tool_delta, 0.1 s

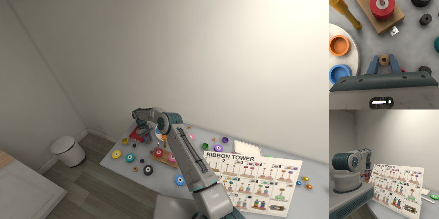R -116 764 535, 29 89 -36, -78 0 -63, 29. Base. Camera 780, 0 65 76, 100 0 0

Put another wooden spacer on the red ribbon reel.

R504500495500500500471 B500500500
